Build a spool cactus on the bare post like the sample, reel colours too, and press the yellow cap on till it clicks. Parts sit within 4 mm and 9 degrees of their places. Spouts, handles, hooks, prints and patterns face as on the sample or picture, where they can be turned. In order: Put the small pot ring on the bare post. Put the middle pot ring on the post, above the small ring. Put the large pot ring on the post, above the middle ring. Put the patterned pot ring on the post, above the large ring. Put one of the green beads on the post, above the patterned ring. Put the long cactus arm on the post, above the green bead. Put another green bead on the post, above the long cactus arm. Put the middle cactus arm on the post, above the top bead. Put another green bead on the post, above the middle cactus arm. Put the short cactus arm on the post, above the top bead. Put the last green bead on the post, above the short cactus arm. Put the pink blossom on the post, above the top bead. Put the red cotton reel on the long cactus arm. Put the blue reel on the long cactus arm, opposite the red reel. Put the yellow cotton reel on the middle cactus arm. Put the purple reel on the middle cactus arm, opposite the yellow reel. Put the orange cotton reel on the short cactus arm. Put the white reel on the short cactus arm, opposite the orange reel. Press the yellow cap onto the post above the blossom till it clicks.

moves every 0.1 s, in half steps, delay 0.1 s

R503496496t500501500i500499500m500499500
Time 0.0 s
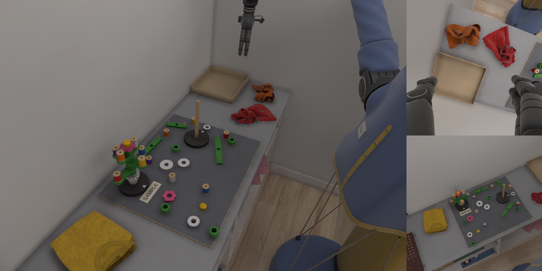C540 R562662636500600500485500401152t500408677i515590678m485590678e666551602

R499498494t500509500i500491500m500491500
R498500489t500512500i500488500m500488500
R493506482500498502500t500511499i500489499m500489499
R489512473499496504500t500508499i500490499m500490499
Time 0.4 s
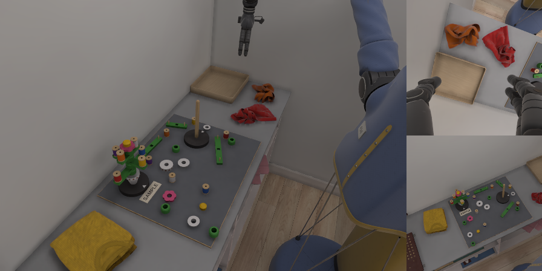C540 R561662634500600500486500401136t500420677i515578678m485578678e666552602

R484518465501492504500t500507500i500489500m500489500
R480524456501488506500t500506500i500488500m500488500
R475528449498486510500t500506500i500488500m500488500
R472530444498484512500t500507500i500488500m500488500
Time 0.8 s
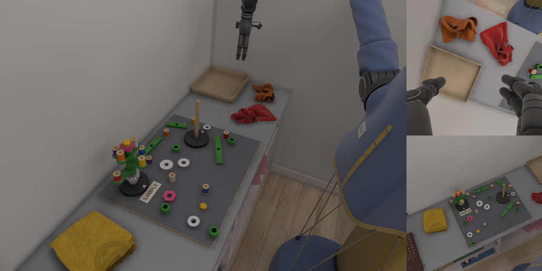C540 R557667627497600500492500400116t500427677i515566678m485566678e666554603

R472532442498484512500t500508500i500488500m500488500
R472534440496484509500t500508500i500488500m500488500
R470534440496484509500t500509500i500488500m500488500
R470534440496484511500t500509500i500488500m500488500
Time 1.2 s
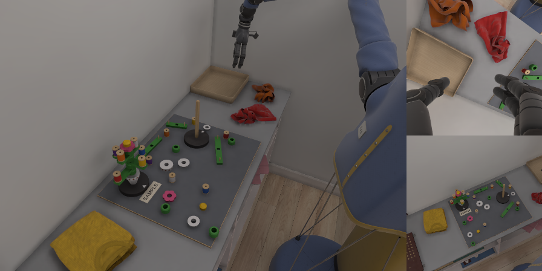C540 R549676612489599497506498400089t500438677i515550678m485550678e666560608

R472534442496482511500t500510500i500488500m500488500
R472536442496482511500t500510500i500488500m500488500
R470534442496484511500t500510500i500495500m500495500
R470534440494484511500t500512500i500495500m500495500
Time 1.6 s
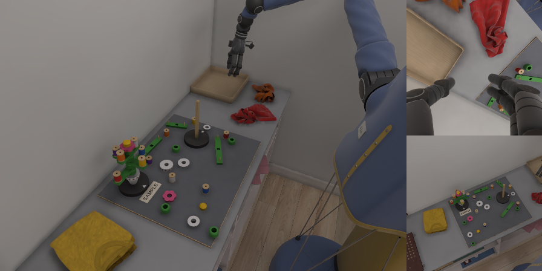C540 R543684602483598493517496402067t500449677i515537678m485537678e664564610

R470534442494484511500t500512500
R472536444494484511500t500503500i500499500m500499500
R470536444494482511500t500506499i500493499m500493499
R472534442494482511500t500504500i500499500m500499500
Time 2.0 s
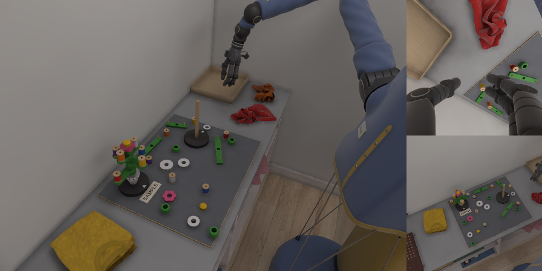C540 R535693587477596486531494405052t500459677i515534678m485534678e658570613

R472534442494484509500t500508499i500495499m500495499
R470534442492484509500t500515497i500491498m500491498
R468534441492484511500t500501500i500503500m500503500
R470536444492482511500t500496501i500505501m500505501
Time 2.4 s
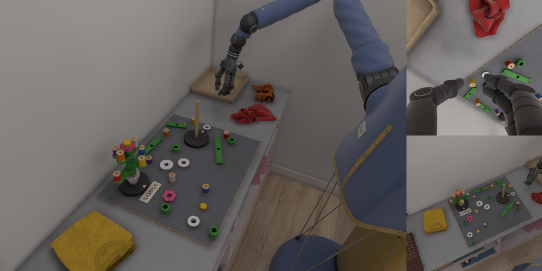C540 R528702575473594478543492410034t500471675i515527677m485527677e651574613

R472534444492482509500
R470534444492484509500
R470536444492484509500
R471538446492484509500
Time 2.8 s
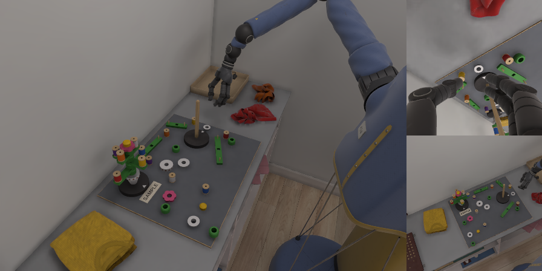C540 R522709564471591471553490416047t500464676i515534678m485534678e644577613

R471540450490484508500
R473544456490484508500
R480546466493486507500
R488544475495488505500
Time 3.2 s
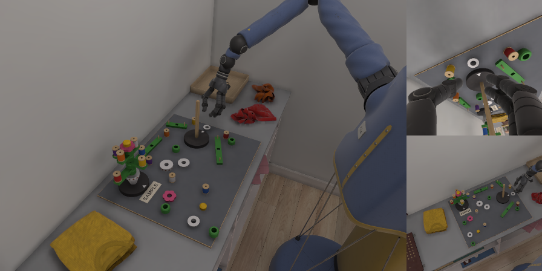C540 R516719553471588462564488424047t500464676i515534678m485534678e634582612

R493538484495492505500
R496532491495496503500
R499522494498498502500
R501512496
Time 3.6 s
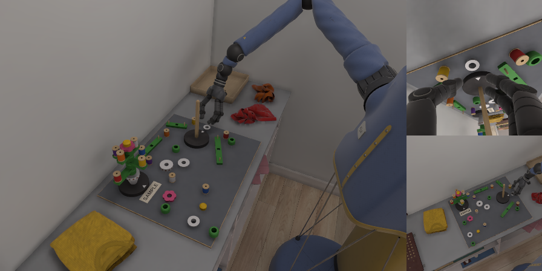C540 R514727550472586458568487428047t500464676i515534678m485534678e628588612

R500504498
R502500498
R502498498
hold
hold
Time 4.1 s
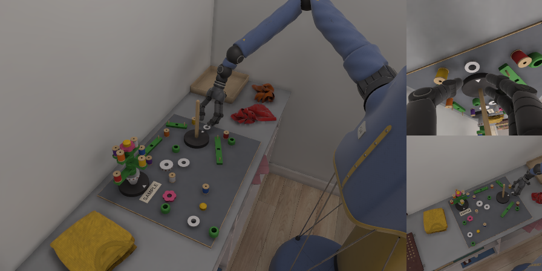C540 R514729550471586457568487428047t500464676i515534678m485534678e627589612

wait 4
R503494496
hold
hold
hold
R502504498
R502512498
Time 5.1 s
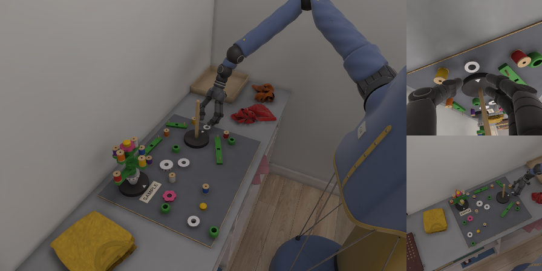C540 R514729550471586457568487428047t500464676i515534678m485534678e627589612

R502522500
R502530500
R502528500
R502522498
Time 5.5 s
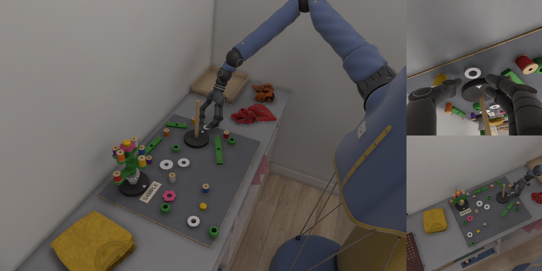C540 R515734550471586457568487428047t500464676i515534678m485534678e625591612

R502516498
R500508498
hold
R503498496
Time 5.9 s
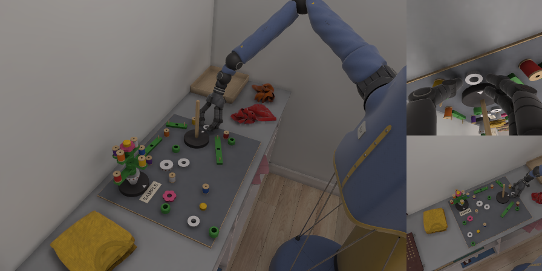C540 R515738551471586457568487428047t500464676i515534678m485534678e623593612

hold
hold
Rt500504500i500496500m500496500
Rt500512500i500488500m500488500
Ri500488500m500488500
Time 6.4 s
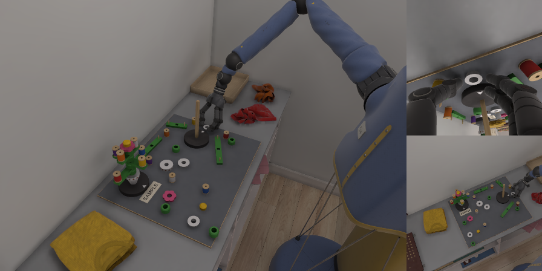C540 R515738550471586457568487428043t500466676i515532678m485532678e623593612

Rt500511500i500489500m500489500
Rt500501499i500499499m500500499
Rt500504498i500496498m500501499
R500496498t500506497i500494497m500500499
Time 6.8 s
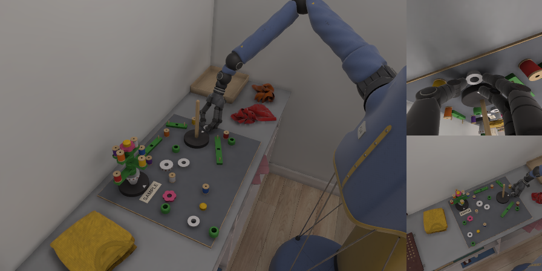C540 R515738550471586457568487428028t500473677i515526679m485521678e623593612

R500484498
R500470498t500507498i500492498m500496499
R501448494
R499426492500502500500
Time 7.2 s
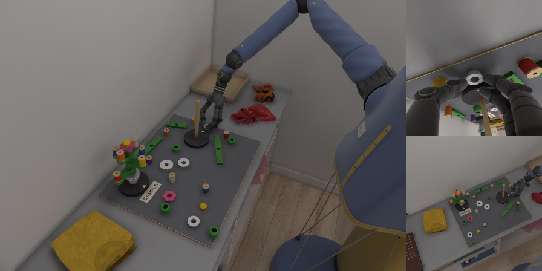C540 R515734550471586457568487428027t500474676i515527678m485520677e625590612

R498406489500506500500i500491498
R496394487500510500500e538466501
R493390484502512500500e537466499
R493390482500512498500
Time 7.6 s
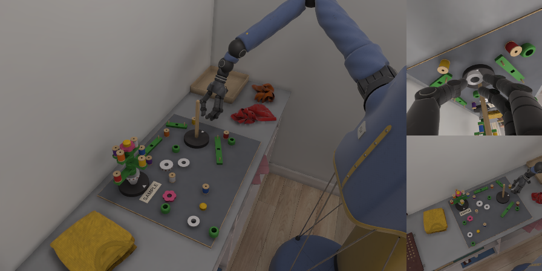C540 R514714548468586459564487424026t500475676i515527678m485519676e634582612

R493392482500512498500
R490390480500512500500
R487392471500512500500
R482400464500512498500
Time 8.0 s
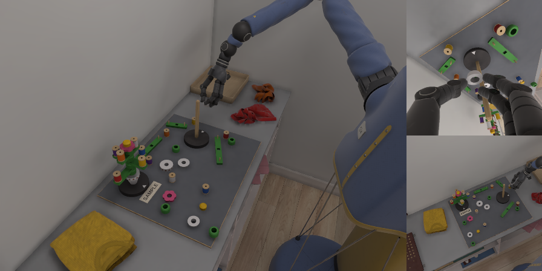C540 R512693545465586462557487419026t500475676i515527678m485519676e639575611

R473412448500512500500
R469432439500512500500
R467460439500508500500
R471488446500506500500
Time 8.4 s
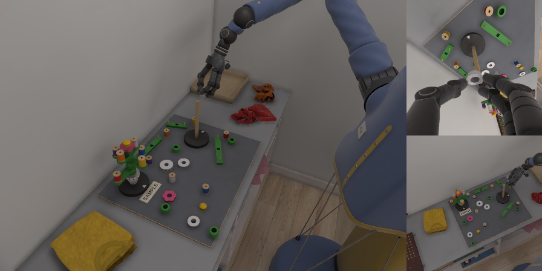C540 R506675536462586466549487414026t500475676i515527678m485519676e637564604

R482506464
R495510485
R501506496
R503502496
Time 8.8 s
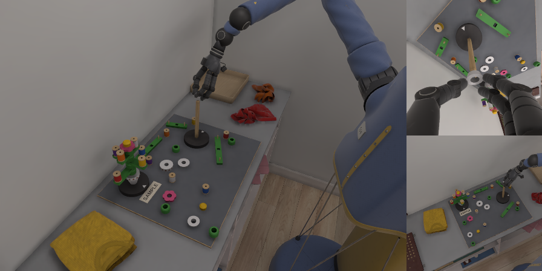C540 R502675528461586467547487413026t500475676i515527678m485519676e630562600

hold
hold
hold
hold
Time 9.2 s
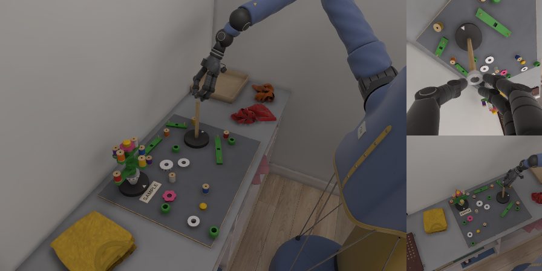C540 R502676528461586467547487413026t500475676i515527678m485519676e630562600

hold
R500500500496500497500
R498504502495500495500
R498508502i500490497
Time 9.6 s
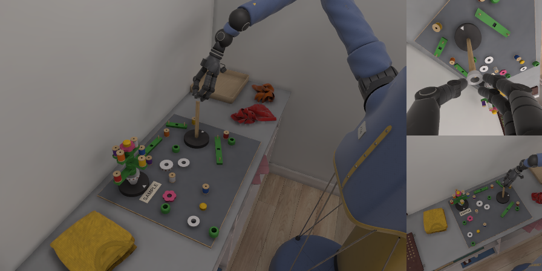C540 R501677528463586465547484413026t500475676i515527678m485519676e629563600

R500508498498500500500
R503510496
R503514496
R503522496
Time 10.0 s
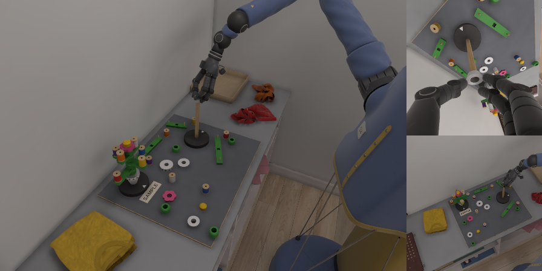C540 R501680528463586464547483413026t500474676i515527678m485519676e628564601

R503534496
R502552498e480532510
R500566498e473540511
R502576498500500500500e470542511
